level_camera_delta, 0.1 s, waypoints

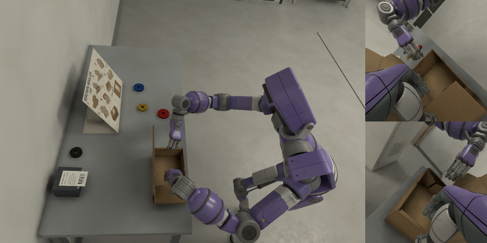R 74 1157 809, -21 98 -1, 7 0 -100, 41, tips 15 19 124, 21 75 125, 4 75 126, -12 75 121. L 72 1127 556, -21 98 -2, 7 0 -100, 41, tips 15 -19 124, 21 -75 126, 4 -75 125, -13 -76 121. Base. Camera 2054, 8 77 63, 99 -11 0

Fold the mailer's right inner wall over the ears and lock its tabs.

R481512511500500501499t500500500i500501500m500500500r500500500 L506504482520498505501t500500500i500499500m500500500r500500500 B500500500
